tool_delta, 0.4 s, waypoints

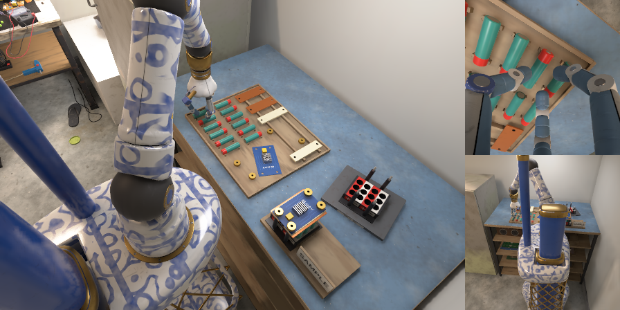R -85 691 723, 0 100 -1, -56 1 83, 30, tips 0 -23 147, 20 11 147, -20 11 147. Base. Camera 1597, 1 79 61, 100 -2 0

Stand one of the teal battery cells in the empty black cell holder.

R495501529500500501499t500501499i500500499m500500499
